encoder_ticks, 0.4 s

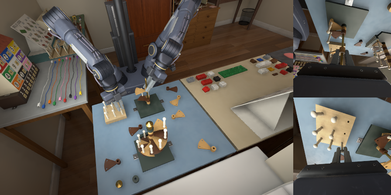R joints -5 16 10 111 -27 51 10, 430 -161 818, 16 6 -98, -34 94 0, 10. L joints 14 22 43 106 -1 47 -60, 411 0 884, 4 -60 -80, 100 8 -1, 18. Torso joints 328. Base. Camera 919 -126 1363, -67 16 -72, 32 94 -9
1988,2228,2160,3309,1736,2634,2160,10,2206,2303,2534,3253,2036,2587,1370,18,328,0,0,2048

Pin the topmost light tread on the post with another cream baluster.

1988,2228,2160,3311,1736,2632,2161,0,2212,2367,2502,3313,1997,2480,1349,0,328,0,0,2048
